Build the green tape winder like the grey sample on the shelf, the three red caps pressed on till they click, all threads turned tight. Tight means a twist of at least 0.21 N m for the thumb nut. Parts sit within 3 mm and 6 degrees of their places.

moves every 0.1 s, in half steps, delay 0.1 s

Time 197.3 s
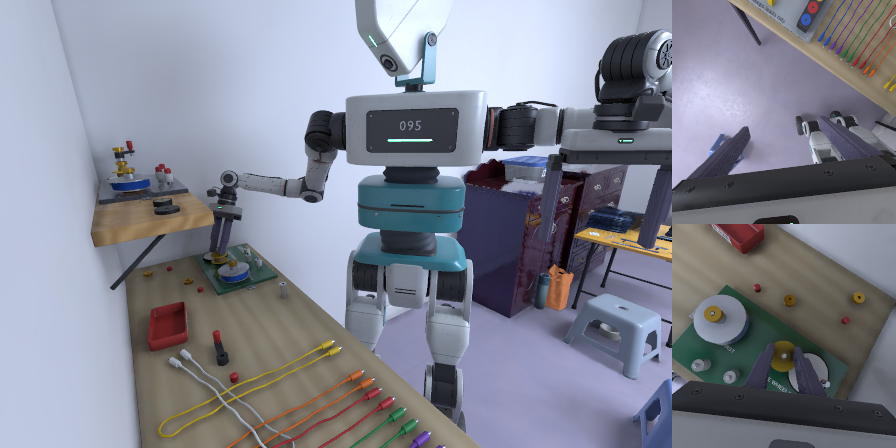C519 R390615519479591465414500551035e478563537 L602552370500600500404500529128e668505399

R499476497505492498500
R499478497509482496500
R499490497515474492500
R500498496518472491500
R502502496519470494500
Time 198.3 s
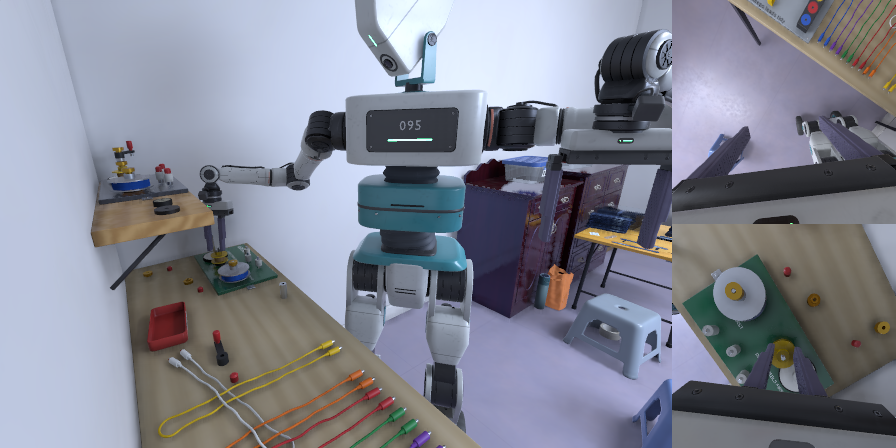C519 R391611518499600491400500506035e464551542 L602552370500600500404500529128e668505399

R504496500522470500500
R501494498521470502500e488498496
R503492499523472503500
R502490496523472503500
R499490497524472506510
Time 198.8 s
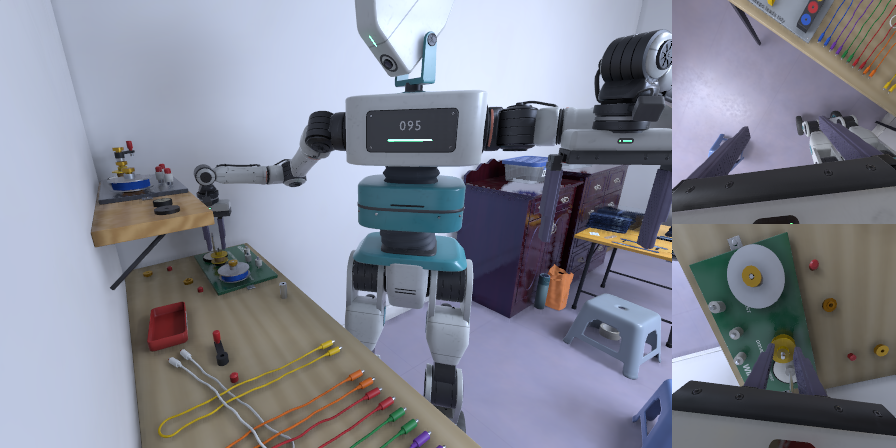C519 R392609517497599513402500478035e461548542 L602552370500600500404500529128e668505399

R498488495523472508500e496496500
R498486495523472508500e499510493
R496486491522472509500e497506496
R494486490522472509500e496494503
R493486487521472511500e499504497
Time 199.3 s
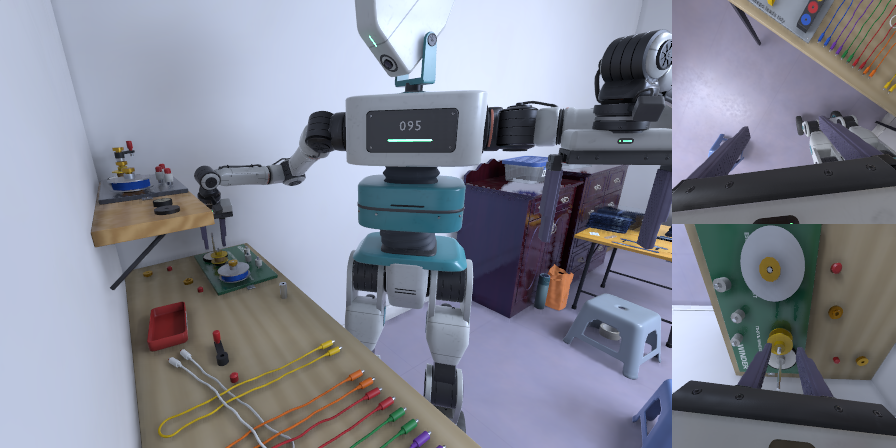C519 R390606515482593532412500452045e460547542 L602552370500600500404500529128e668505399

R490484484520474513500e500506496
R488486480521474516500e497504496
R482486477521472516500e499510493
R478488473519472516500e499516488
R475490467518474518500e498520486
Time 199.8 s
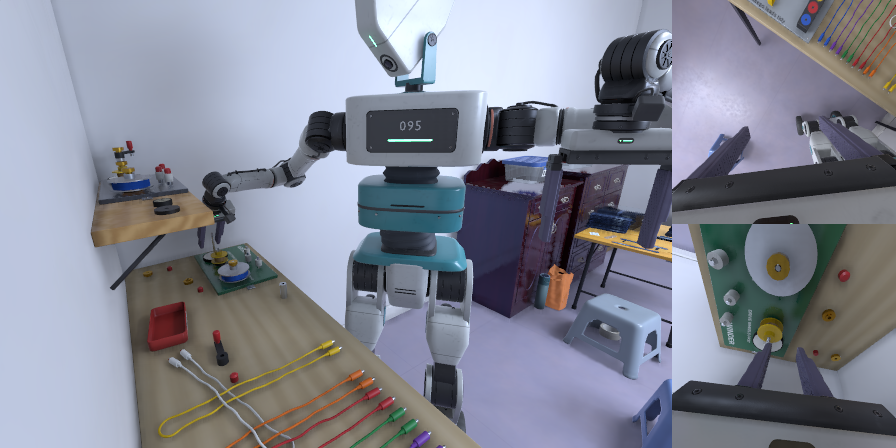C519 R386602510460582542428500431045e460550541 L602552370500600500404500529128e668505399

R470498457518474518500e488512485
R463508449515474519500e476500485
R456530446513476518500
R454552445511480514500
R465568455506486510500
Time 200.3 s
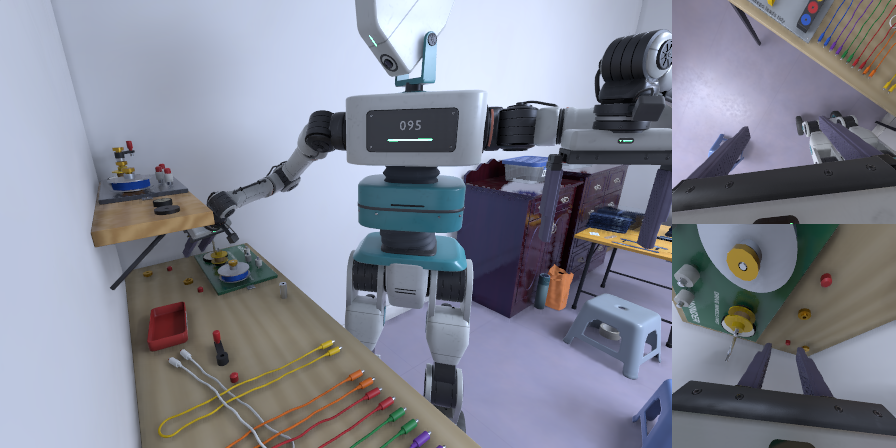C519 R376607496438567541445500416045e453552534 L602552370500600500404500529128e668505399

R477574470503490506500e485520472
R489560486e493514483
R496540495
R500520500
R502508501
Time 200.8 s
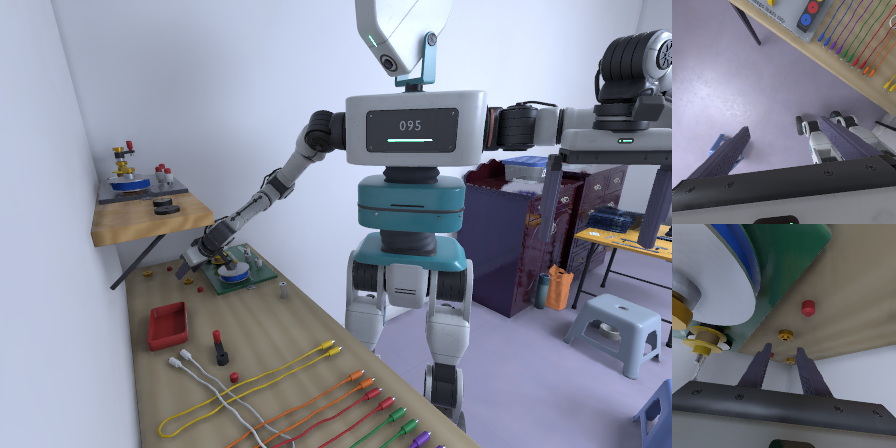C519 R372621492434564539449500414045e451557529 L602552370500600500404500529128e668505399

hold
hold
R500512500
R500522500500498500500
R500524500
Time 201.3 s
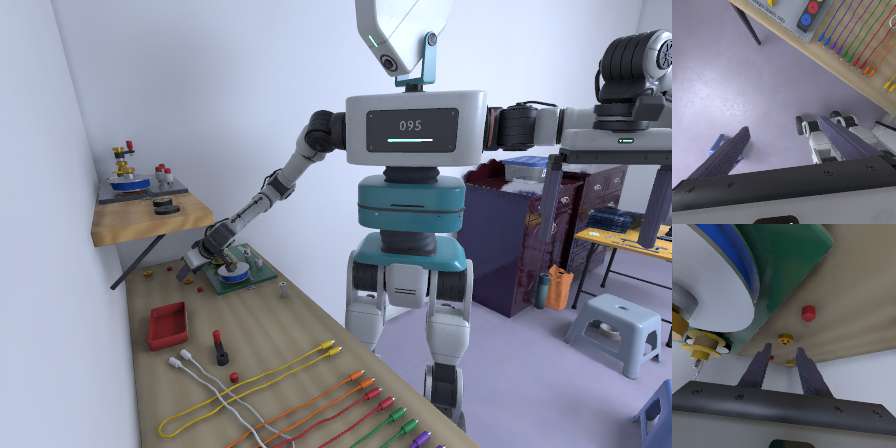C519 R373624492434564539449500414045e451558529 L602552370500600500404500529128e668505399

R500516500
R500508500
hold
hold
R500500500500500500475
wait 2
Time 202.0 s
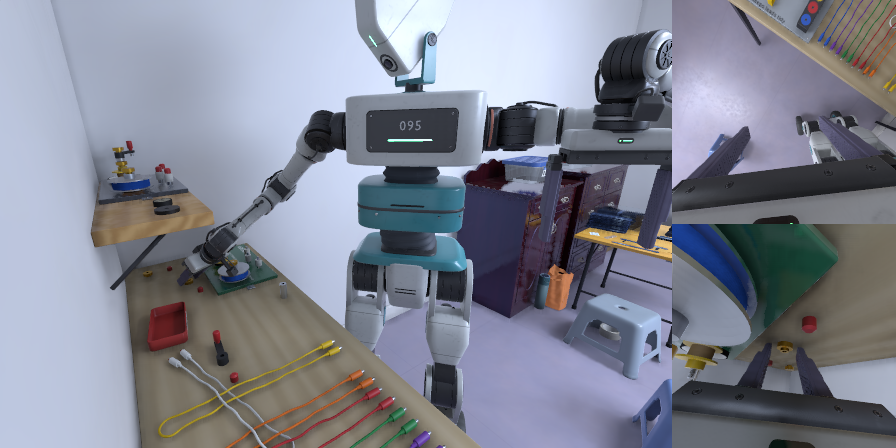C519 R373626492434564539449500414045e452558528 L602552370500600500404500529128e668505399

hold
hold
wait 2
R501500498500500500490
hold
hold
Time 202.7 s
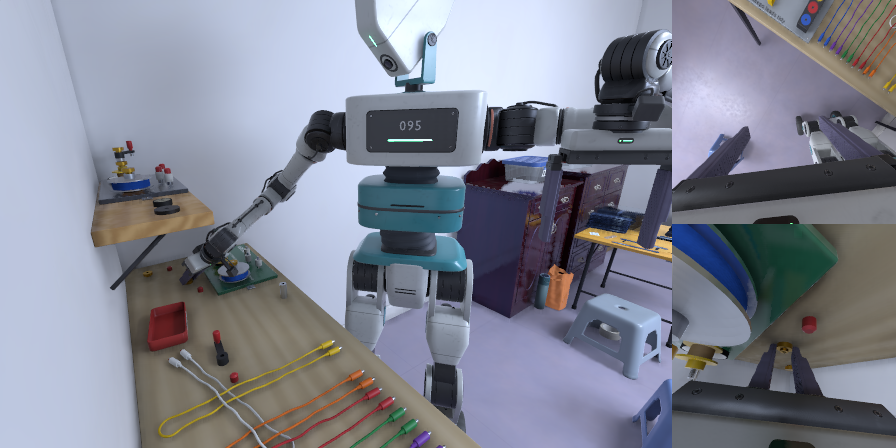C519 R373626492434564539449500414028e452558528 L602552370500600500404500529128e668505399

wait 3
R500484500
R505468496498500499500
R520462483495496493500e496480516
R540468467492492485500e498480517
R557482451489488478500e503492508
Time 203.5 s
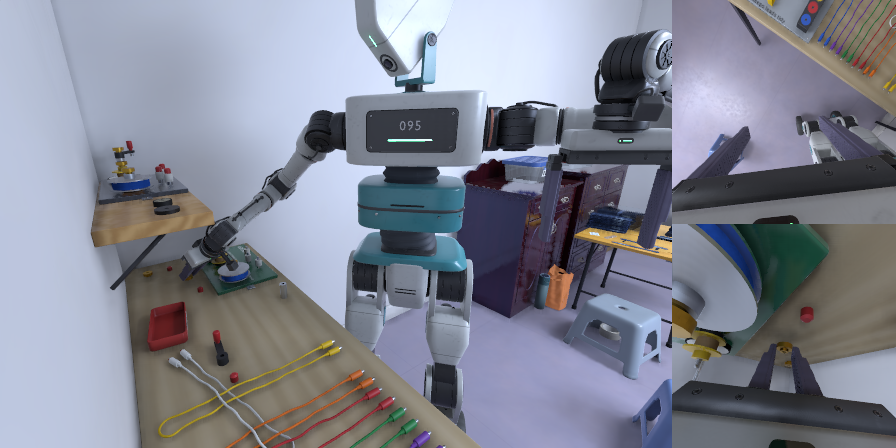C519 R376620489436568535451499413028e452555531 L602552370500600500404500529128e668505399

R569496441487490473500e504502502
R572502443486492470500e502506496
R571502449485494468500e503508495
R570504460485496468500e508510497
R569504471485500468500e512510499
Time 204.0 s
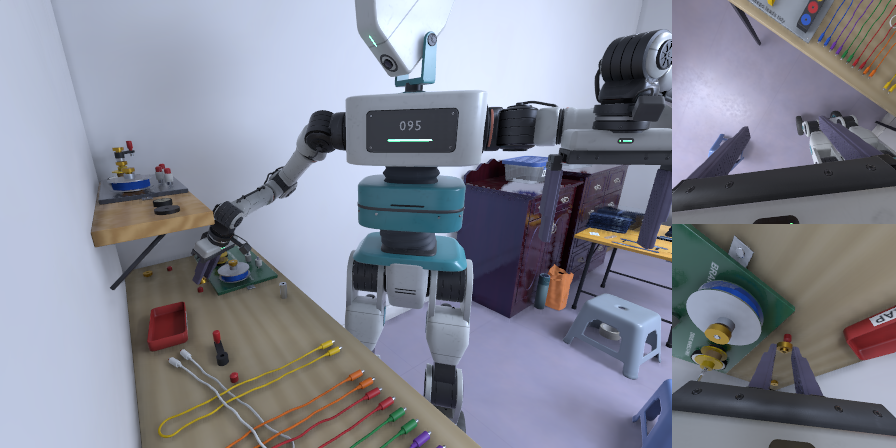C519 R393618476452585522458500409028e452556531 L602552370500600500404500529128e668505399

R566502480485502468500e514510503
R564500486485502468500e518508505
R563502492485502468500e521508507
R559500495485502468500e523508508
R556500500485504468500e525508508
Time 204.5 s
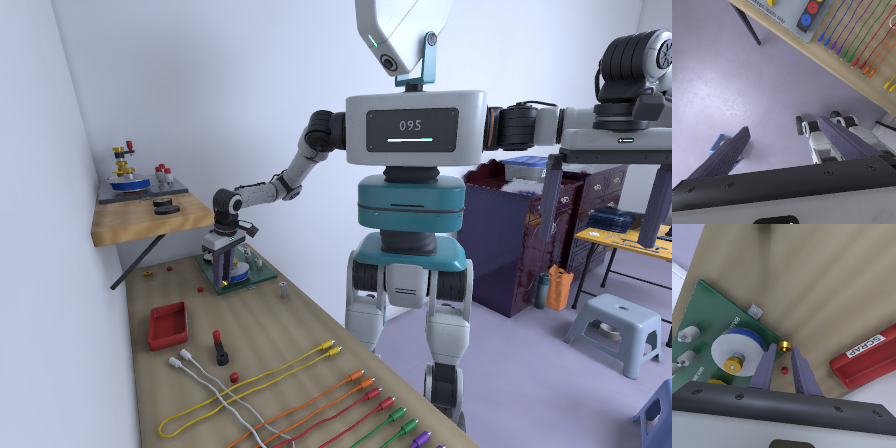C519 R413619470483598507458500409028e458559532 L602552370500600500404500529128e668505399

R553500503485504468500e525508508
R549500505485502468500e522506509
R547500504484502467500
R543500504484502467500
R538500504484500469500
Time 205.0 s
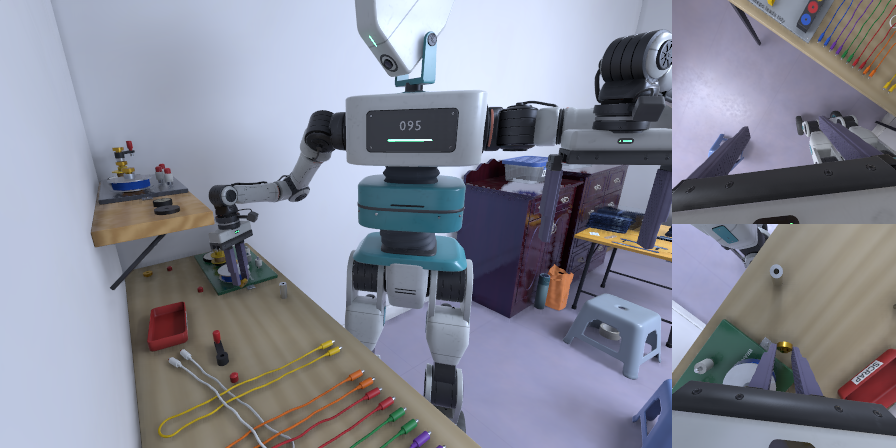C519 R426619471511599494455500411028e464560534 L602552370500600500404500529128e668505399

R534500504484498469500e499492506
R529502501485498468500e486484509
R523504499485498468500e482492500
R520508497484498469500e484500492
R512512495487498473500e477498488
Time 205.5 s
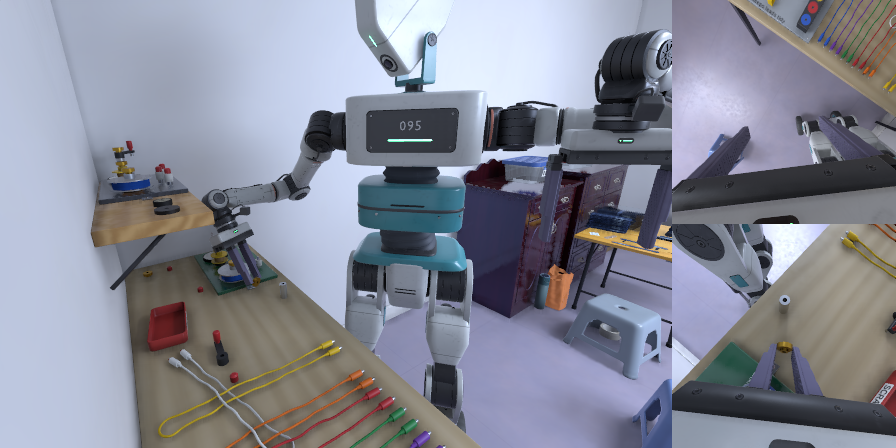C519 R435620471544587479456500410028e462559534 L602552370500600500404500529128e668505399

R506516492490496477500e470492489
R503522495492496485500e474496489
R502522496496498491500e486502488
R501512498
R498504499
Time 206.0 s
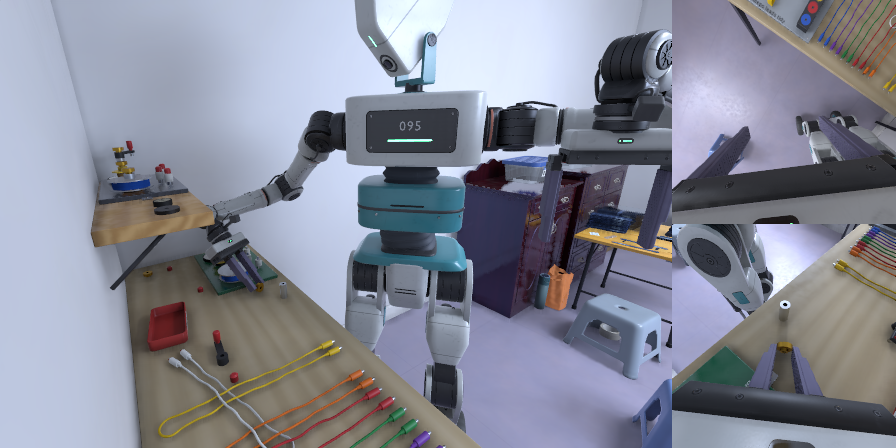C519 R437624470558577473459500409028e457559531 L602552370500600500404500529128e668505399

R500502500500500500500
R500500500
hold
hold
R500506500
R500510500500500500518
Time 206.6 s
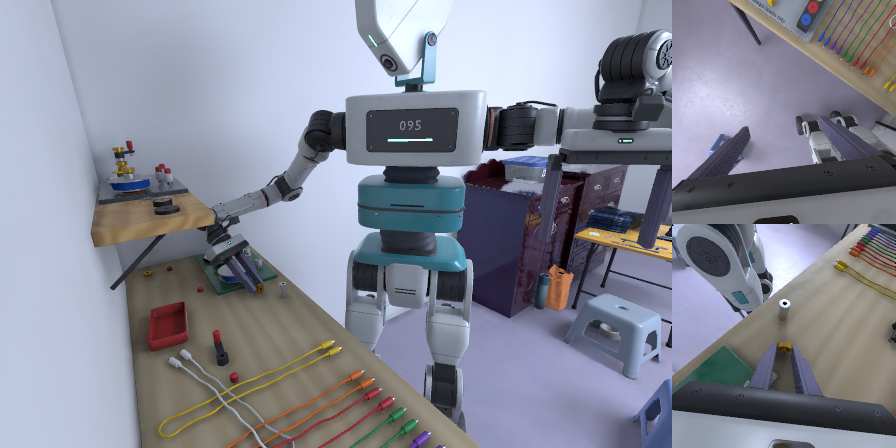C519 R436625470558577473459500409028e457559531 L602552370500600500404500529128e668505399

R500508500
hold
hold
hold
hold
R500500500503500504500
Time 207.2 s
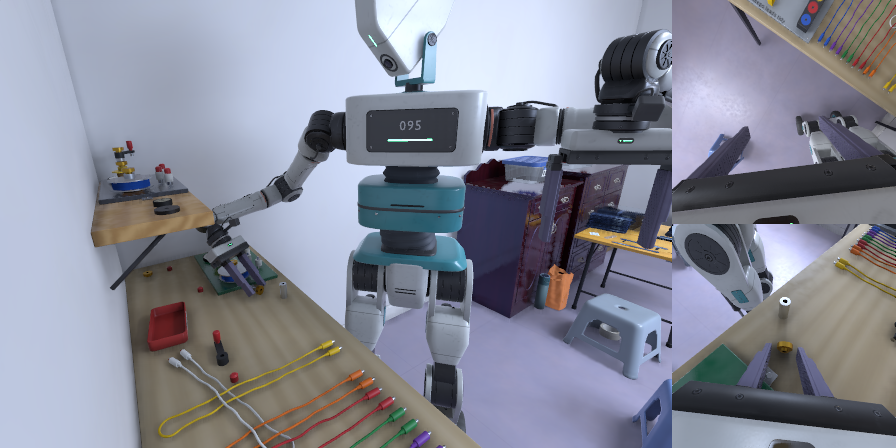C519 R436626470558577473459500409046e457560531 L602552370500600500404500529128e668505399

R500500500505500512500
R502496501510500521500
R502492501513500527500
R503496499516500531500
R501502498515500532500
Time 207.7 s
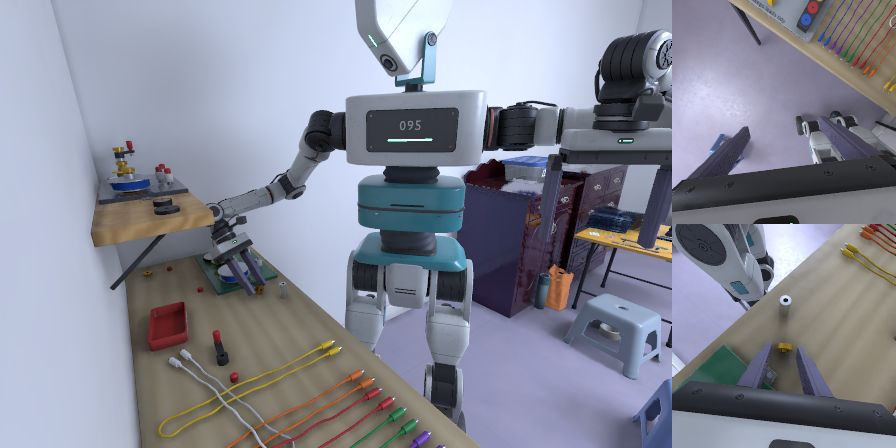C519 R437626470546586479459500409046e460558535 L602552370500600500404500529128e668505399

R500504500513500532500
R502504501515500532500
R500502500515500532500
R501502498515500532500
R500504500515500532500
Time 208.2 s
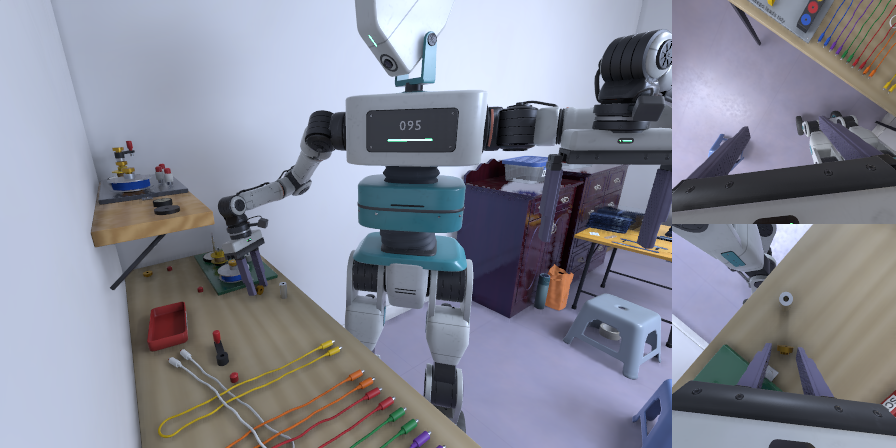C519 R437626470514599494459500409046e465555539 L602552370500600500404500529128e668505399

R502502501515500532500
R502500501515500532500
R498498499513500532500
R498496499516500531500
R500496500515500532500e483514480
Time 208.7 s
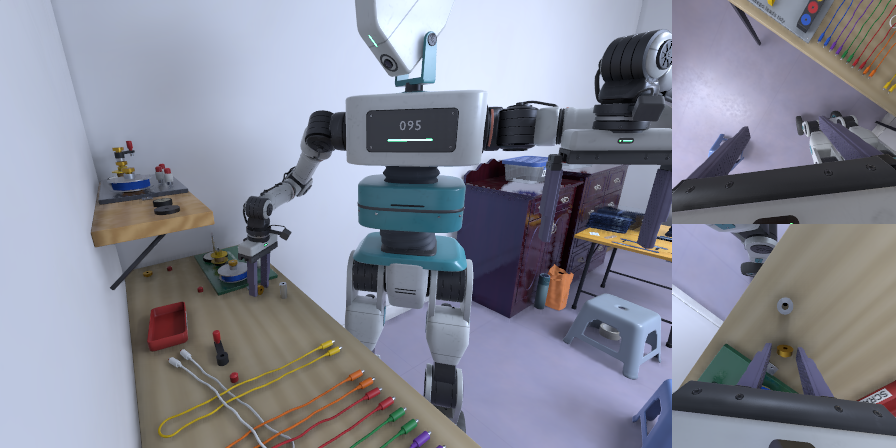C519 R437626470483598507458500409046e465557537 L602552370500600500404500529128e668505399

R500498500515500532500
R500500500515500532500
R498500499514500530500
R498500499512500524500
R500498500507500517500
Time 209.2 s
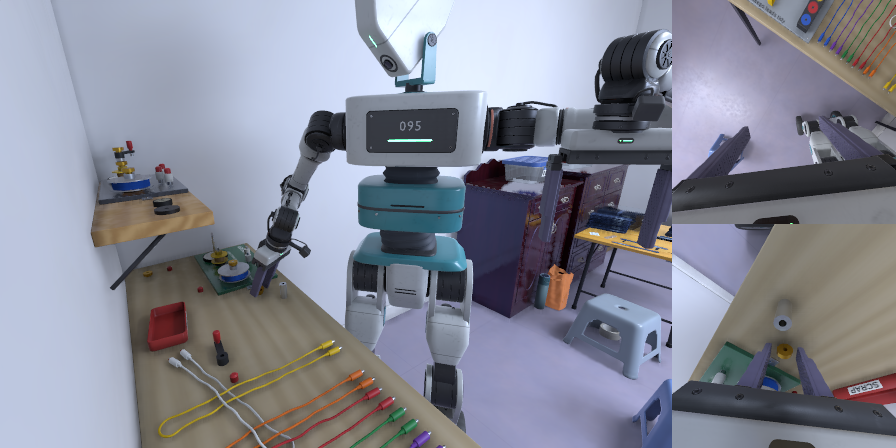C519 R437626470455587520458500409046e463564530 L602552370500600500404500529128e668505399

R502498501505500512500
hold
hold
hold
R499504497
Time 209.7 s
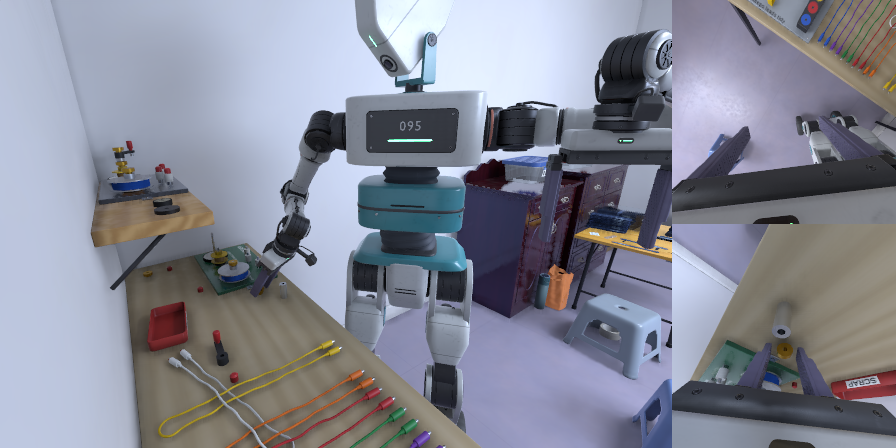C519 R437626470449583523458500409046e463565529 L602552370500600500404500529128e668505399

R499506497500500500475
hold
hold
hold
hold
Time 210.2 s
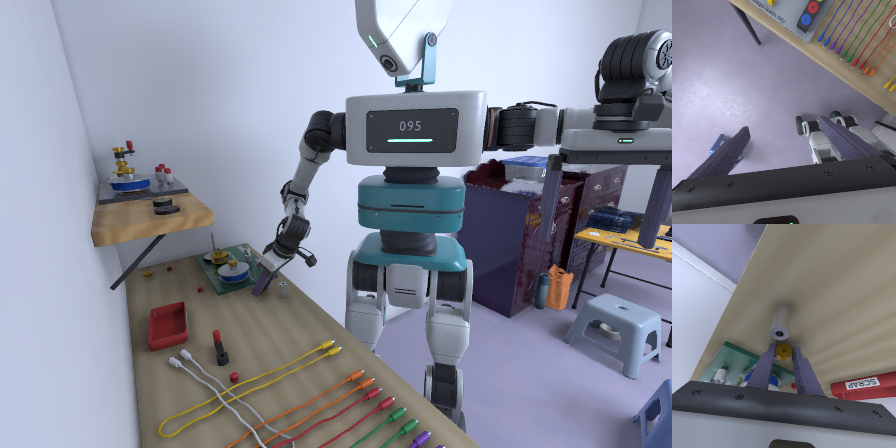C519 R437626469449583523458500409028e463566528 L602552370500600500404500529128e668505399

hold
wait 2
R502492501497500496490
R503484499496500491500
R504482500492502480500e493480517
R504484500488502471500e496472525
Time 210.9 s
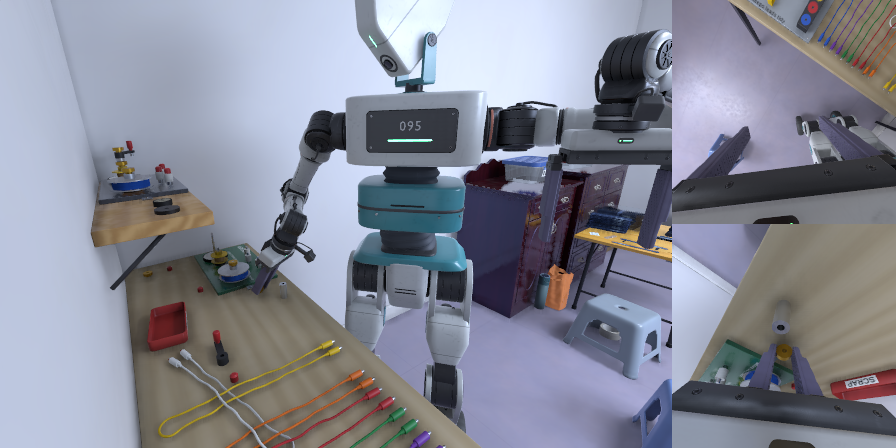C519 R438624469454586521458500409028e463565529 L602552370500600500404500529128e668505399

R504482500484502469500e505472530
R506482501484504469500e512476529
R505484503484504469500
R503484504484506469500
R503484504484506469500
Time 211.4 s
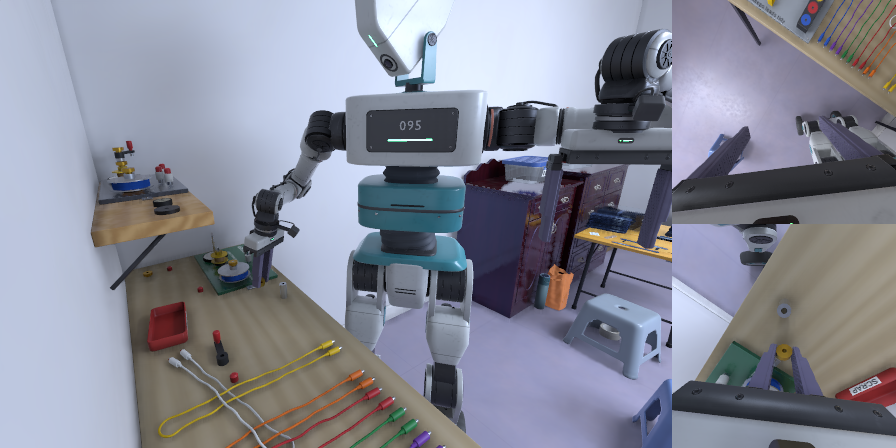C519 R439619470485599507454500411028e466557538 L602552370500600500404500529128e668505399

R503484504483508468500
R502484505484508469500
R499486506486508475500
R494484511490510481500
R488480519491512486500
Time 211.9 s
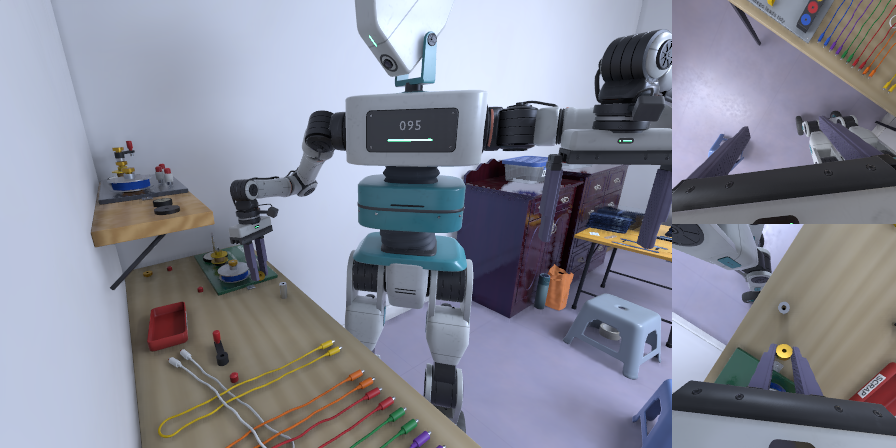C519 R439615471509599494448500414028e470557540 L602552370500600500404500529128e668505399

R479478527492518489500
R474480534492526489500
R472484533492532489500
R473488531490534488500
R475490527489534490500
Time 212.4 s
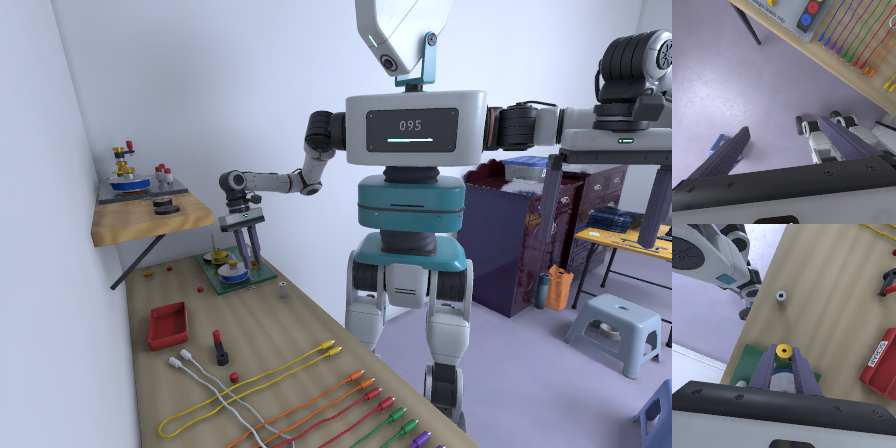C519 R433610479518597482430500428028e474557541 L602552370500600500404500529128e668505399

R473492526488532492500
R474492525488532492500
R475492526488534492500
R473494526488534494500
R473494526488532494500
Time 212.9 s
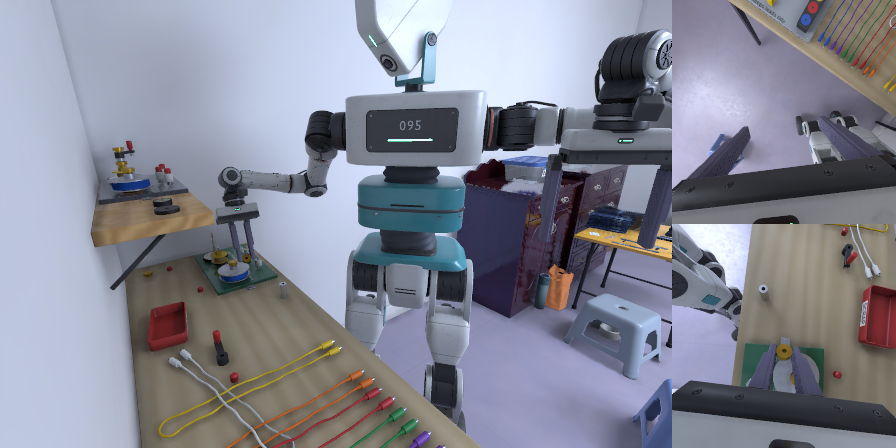C519 R425607486518592465411500454028e480559541 L602552370500600500404500529128e668505399

R473494526487532495500
R471494525487534495500
R470494527486534497500
R470494527486532497500
R470494527485532499500
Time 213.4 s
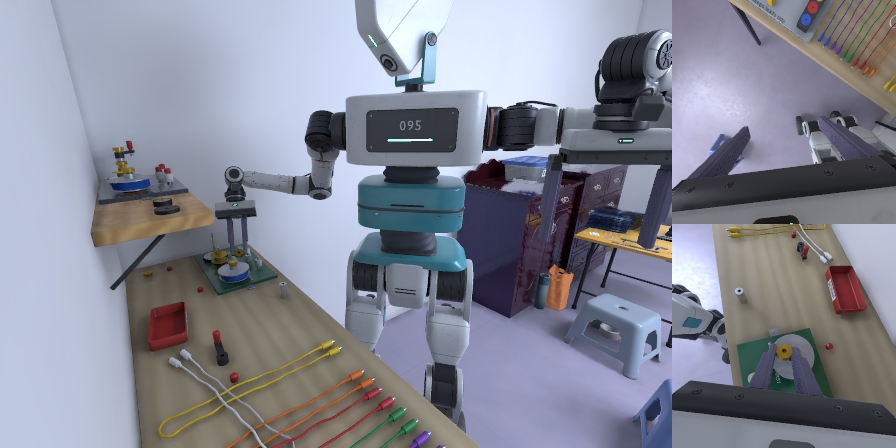C519 R417606494508586449401500484028e485561540 L602552370500600500404500529128e668505399

R467492528485534499500
R466494530487534500500
R467494528486534502500
R468494531485534503500
R467494533487532504500
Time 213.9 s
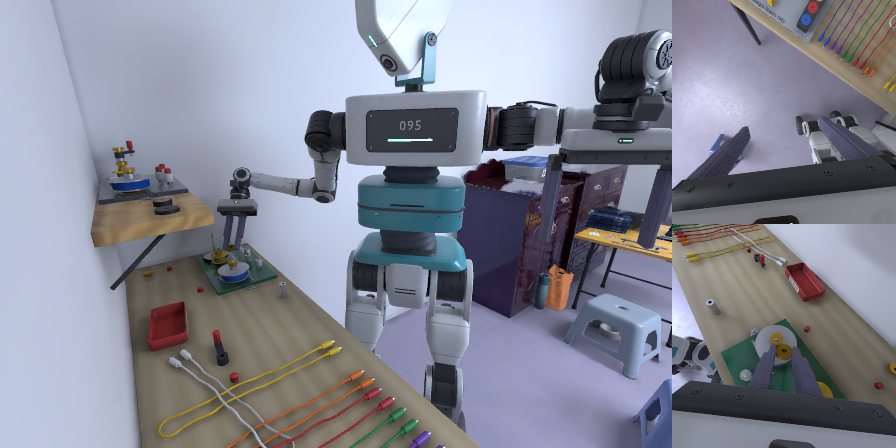C519 R408604503487576436402500520028e490564537 L602552370500600500404500529128e668505399

R466494532487532504500
R466494532487534504500
R466494532486534506500
R465496533486534509500
R464498535486534509500
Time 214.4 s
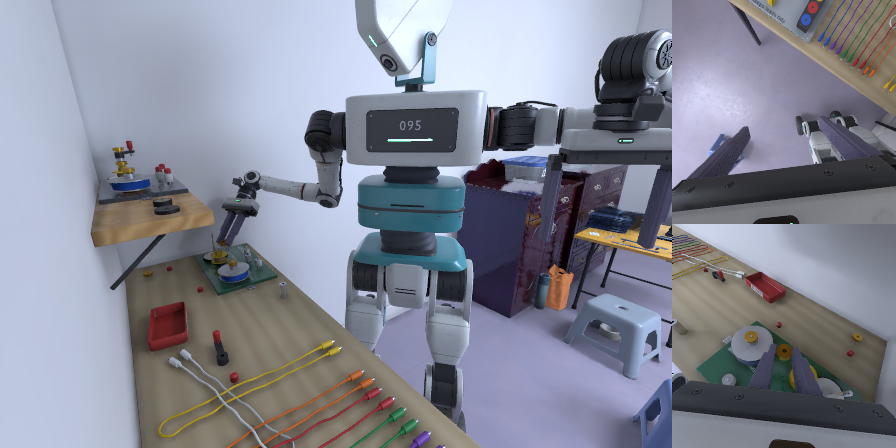C519 R398602512463566435413500549028e494568533 L602552370500600500404500529128e668505399

R465500533489532508500
R470506532489530508500
R474512529491526509500
R481516519495520506500
R490518511496512503500
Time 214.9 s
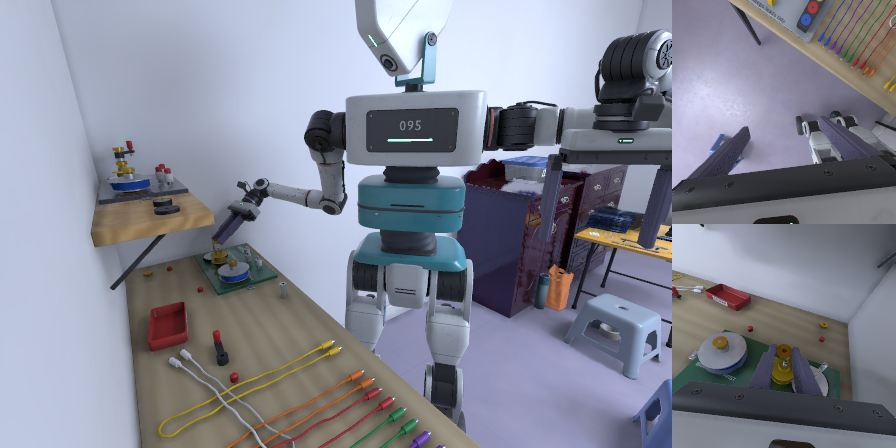C519 R390605520442557441428500570028e497573528 L602552370500600500404500529128e668505399

R496512503
R500506500
R500502500
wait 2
R502500501
R502504501
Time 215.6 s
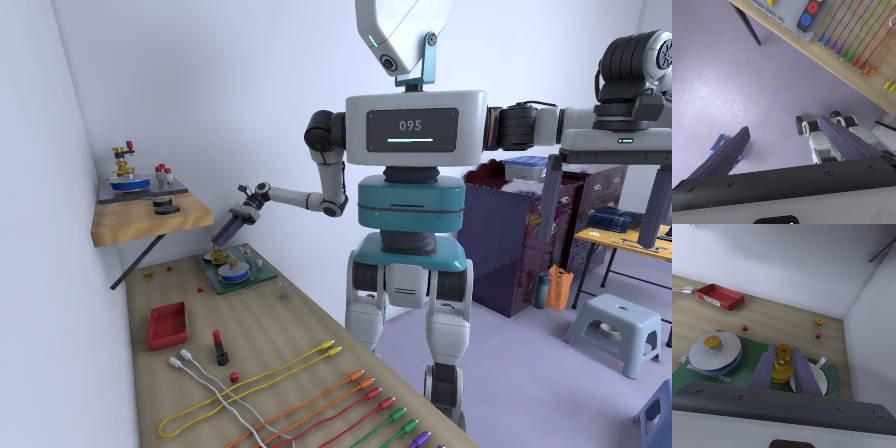C519 R390606520441556442430500571028e497573527 L602552370500600500404500529128e668505399

R502506501
R502508501
R502508501
R500510500
R500510500
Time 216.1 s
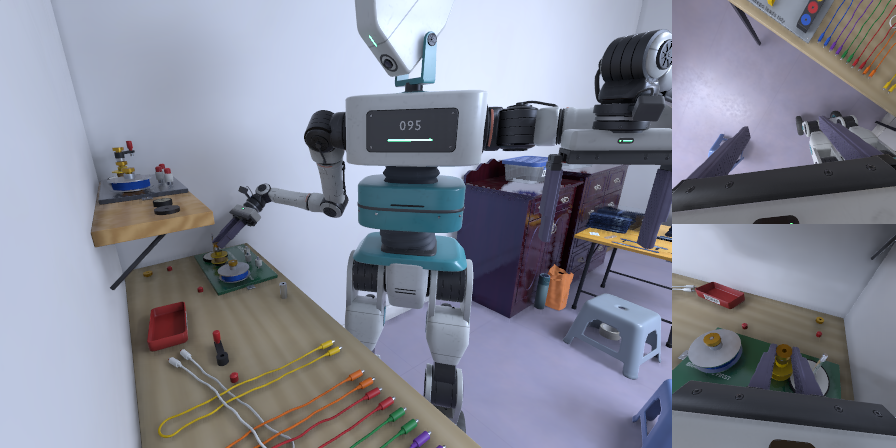C519 R390608520441556442430500571028e497574526 L602552370500600500404500529128e668505399

R500512500
R500508500
hold
hold
hold
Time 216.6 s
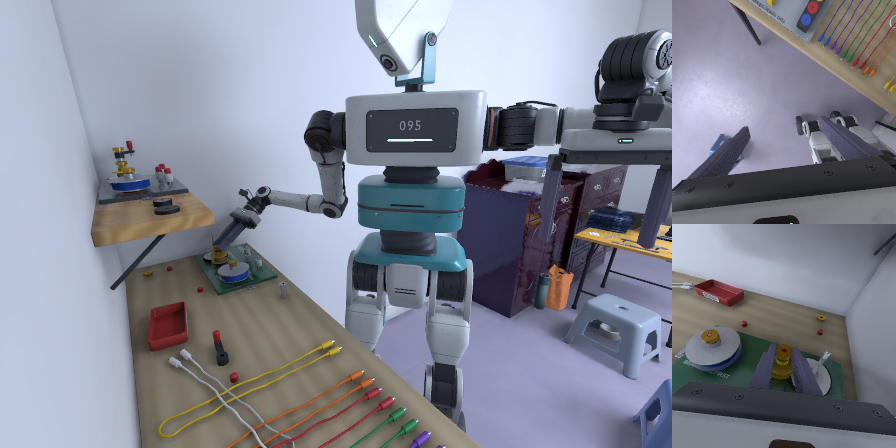C519 R390610520441556442430500571028e497574526 L602552370500600500404500529128e668505399

hold
R500498500500502500513
hold
hold
hold
hold
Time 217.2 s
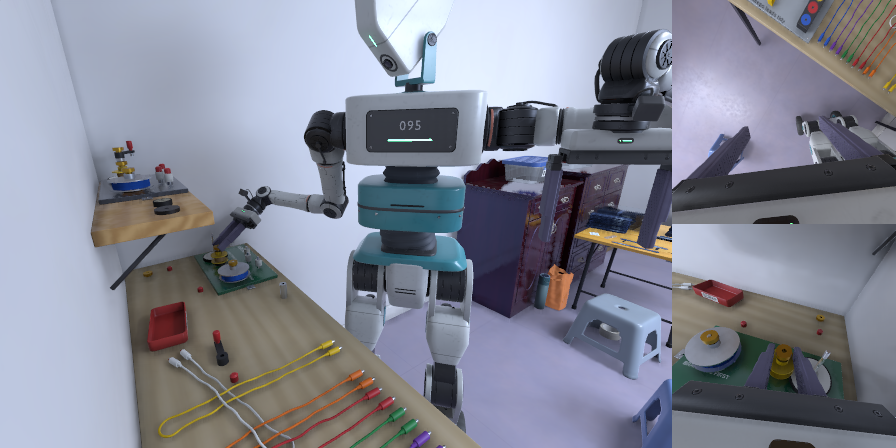C519 R390610520440556442430500572041e497574526 L602552370500600500404500529128e668505399

hold
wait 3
R502494501504496497500
R503490499505492494500
R501492498512486490500
R502498496517482484500
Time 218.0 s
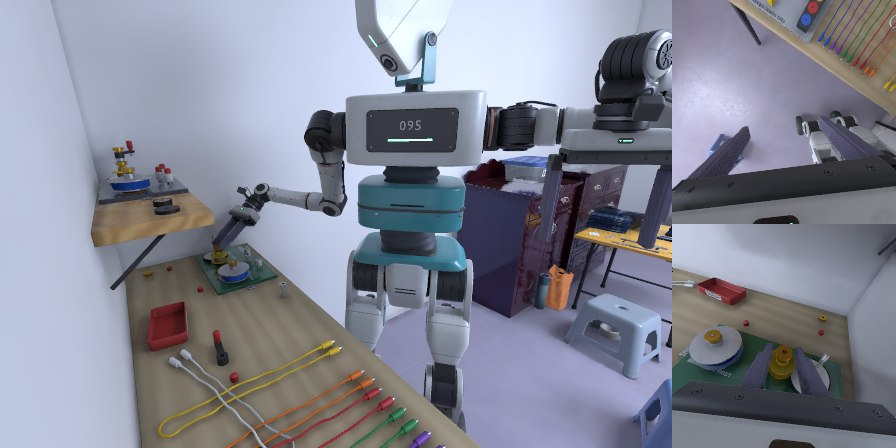C519 R390609520447561442426500567041e495572529 L602552370500600500404500529128e668505399

R502500496520480483500
R502502496522478484500
R503504499524478483500
R503502499524478483500
R503502499523478485500
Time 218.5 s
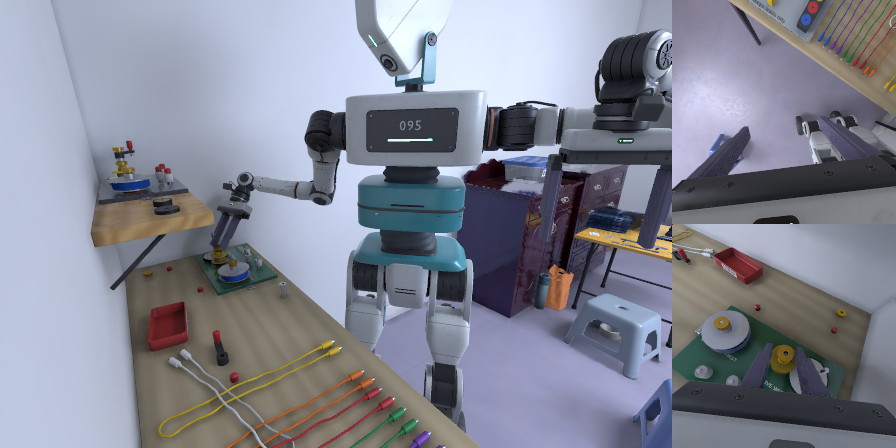C519 R391609519467578447415500553041e487565537 L602552370500600500404500529128e668505399

R502502501524478488500
R502502501524478488500
R500502500526478489500
R501502503525478491500
R501500503525478491500
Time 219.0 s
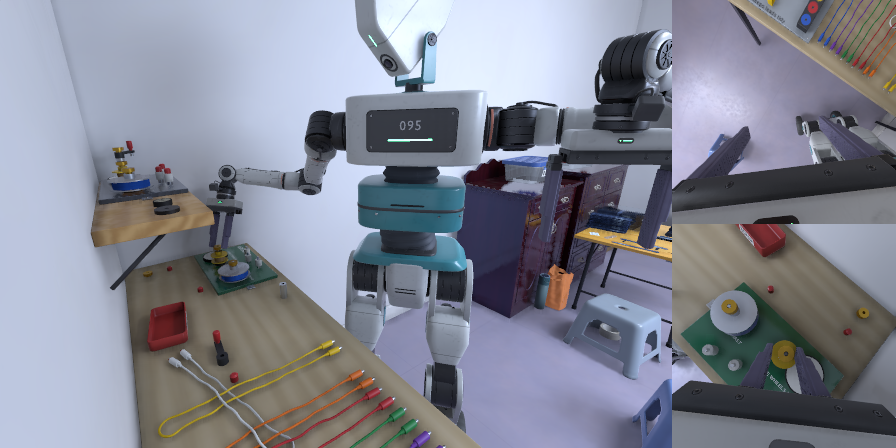C519 R391610520488593465405500532041e474555543 L602552370500600500404500529128e668505399

R499500502526478493500
R499500502528476494500e467486499
R498500504528476494500e469498491
R496498503527478496500
R496500503524482497500
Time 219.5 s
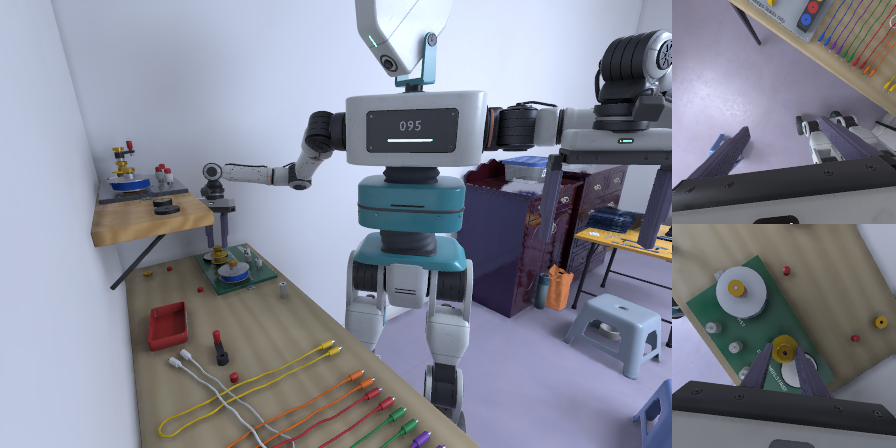C519 R391610520499599488401500510041e465551542 L602552370500600500404500529128e668505399

R498500504521484499500
R499504502513488500500
R499506502507494499500
hold
hold
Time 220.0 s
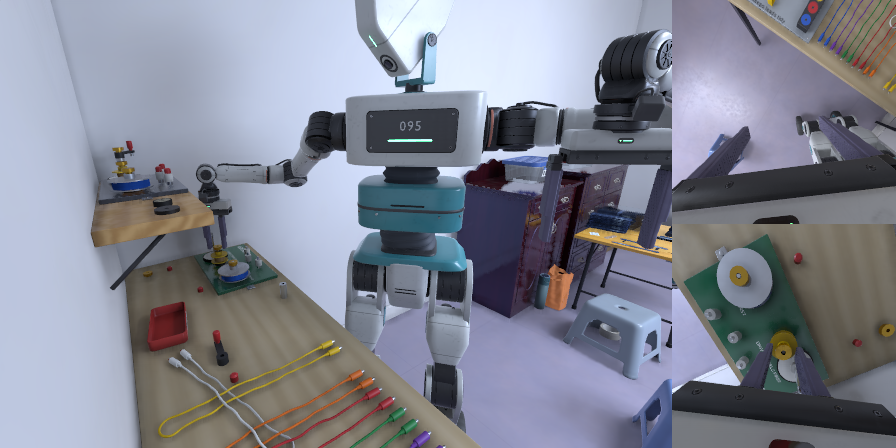C519 R391611521500600500400500501041e462549542 L602552370500600500404500529128e668505399

hold
R500500500500456500500e501502498
R500500500500412500500e500498500
R500500500500396500500e500500500
R500500500500396500500e501498503
R500500500500396500500e501504498
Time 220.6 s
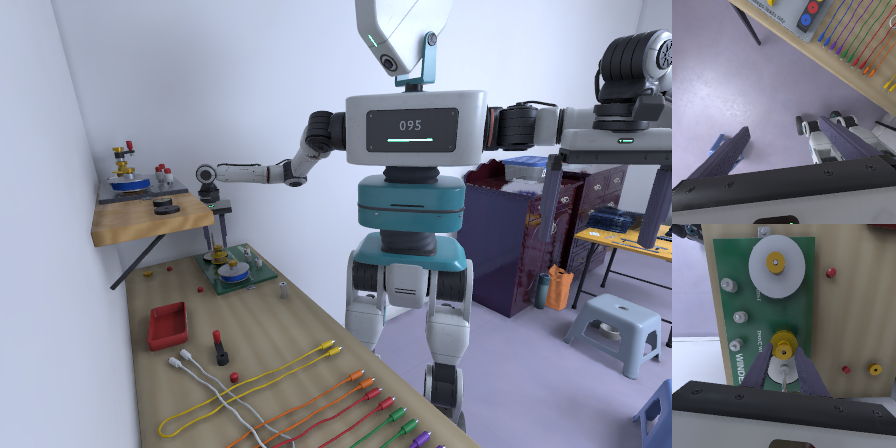C519 R391611521500600500413500451041e462549542 L602552370500600500404500529128e668505399

R500500500500396500500
R500500500500396500500e500500500
R500500500500396500500e501504498
R499500497500396500500e502506496
R500500500500396500500e499496502
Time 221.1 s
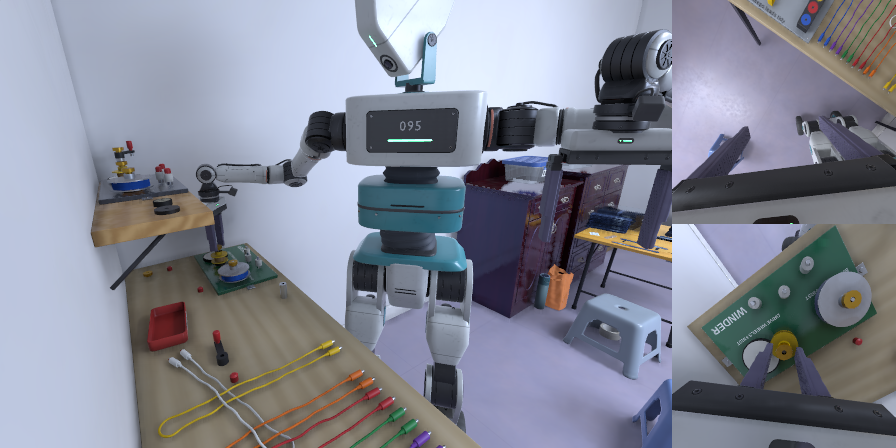C519 R391611521500600500493500400041e462549542 L602552370500600500404500529128e668505399

R500500500500396500500e502498501
R499500502500396500500e501504498
R500500500500396500500e500502500
R500500500500400500500e501498503
R500500500500426500500e502504496
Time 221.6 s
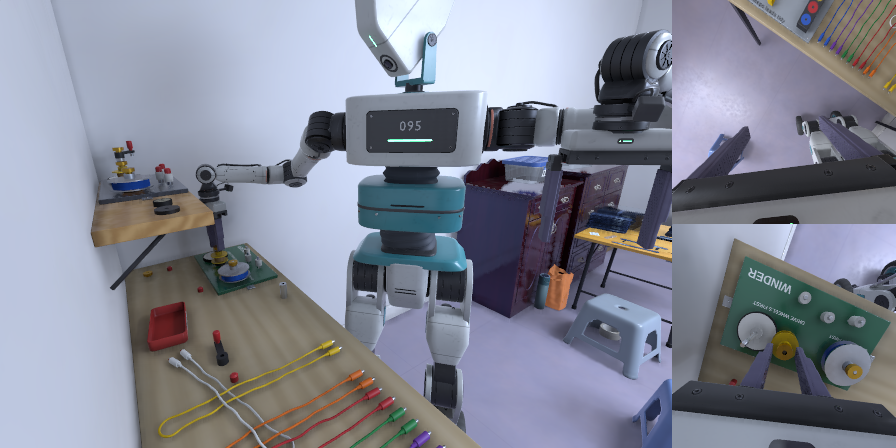C519 R391611521500600500579500439041e462549542 L602552370500600500404500529128e668505399

R500502500500458500500
R500502500500482500500
hold
hold
R500500500500500500478
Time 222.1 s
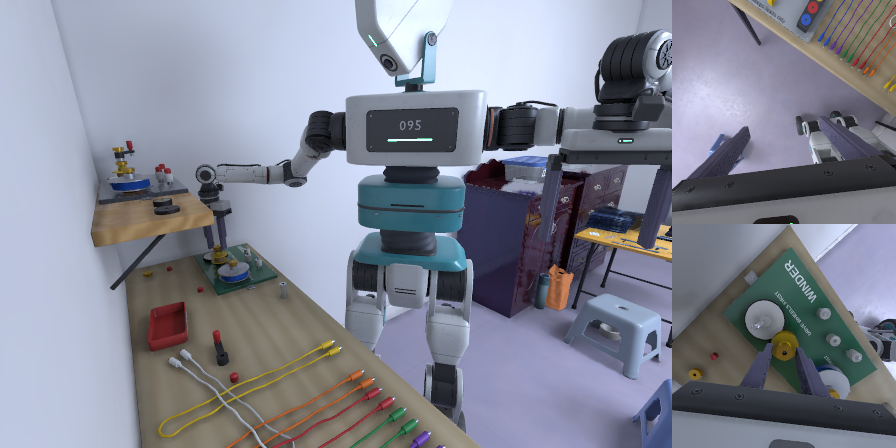C519 R391611521500600500596500474041e462549542 L602552370500600500404500529128e668505399

hold
hold
hold
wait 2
R499500502502508501500
R499500502502546501500
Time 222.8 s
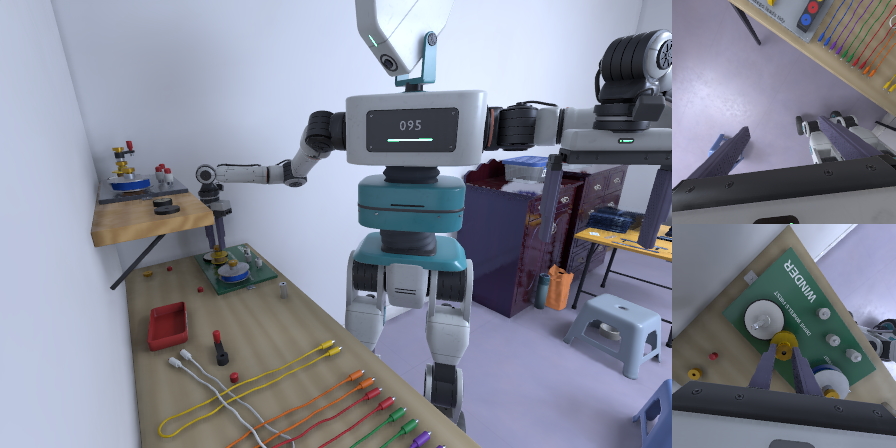C519 R391611521501600500596499473028e462549542 L602552370500600500404500529128e668505399

R499500502500586500500
R499500502499604502500
R499500502502606501500
R500500500500606500500
R500500500500606500500e500522482
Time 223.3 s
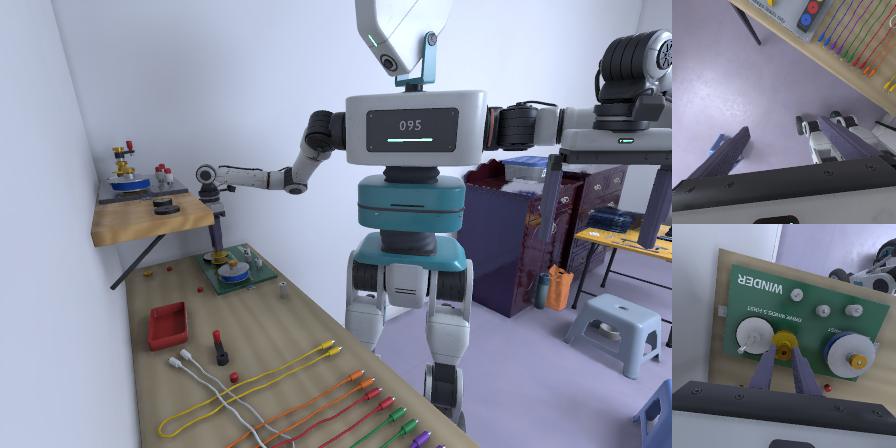C519 R391611521500600500545500411028e463558536 L602552370500600500404500529128e668505399

R500500500500606500500e498512490
R500500500500606500500e498506495
R500500500500606500500e499498502
R500500500500606500500e500494504
R500500500500606500500e499502497
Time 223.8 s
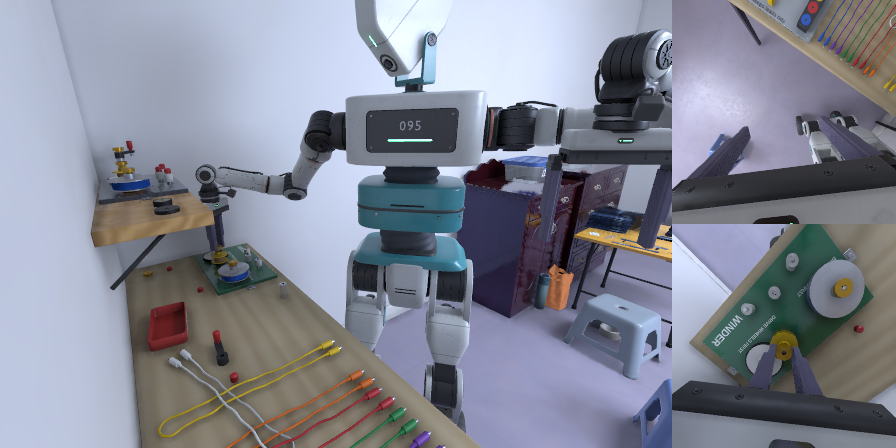C519 R391611521500600500457500410028e463559535 L602552370500600500404500529128e668505399

R500500500500608500500e499502497
R500500500500608500500e499498502
R500500500500606500500e497502496
R498500499500606500500e497502496
R498500499500600500500e498500499
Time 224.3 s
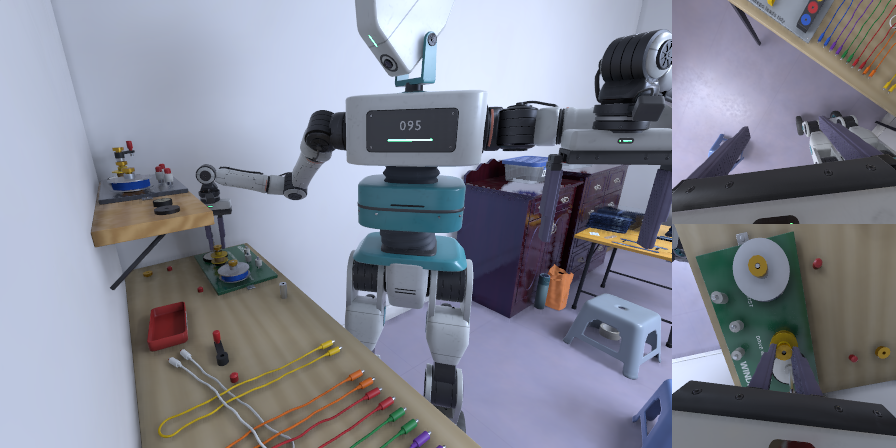C519 R391611521500600500401500488028e463559535 L602552370500600500404500529128e668505399

R498500499500562500500
hold
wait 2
R498498499500500500510
hold
hold
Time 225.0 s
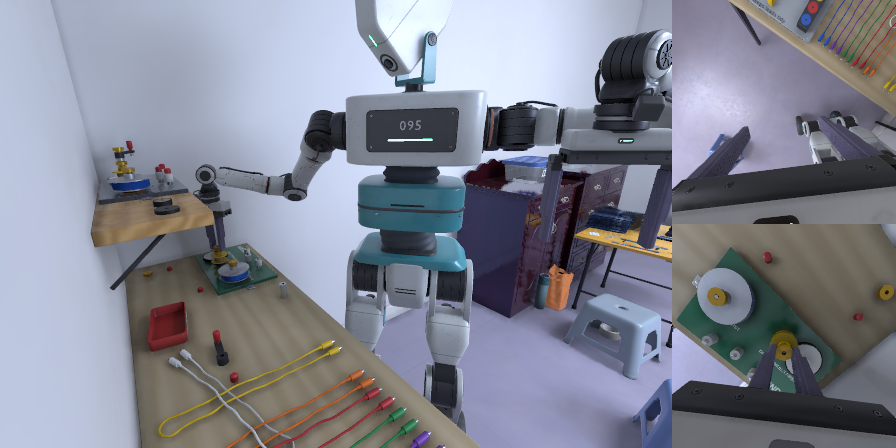C519 R391611521500600500407500536028e463560534 L602552370500600500404500529128e668505399

hold
hold
hold
R502502501498476499500
R502502501500436500500e501476523
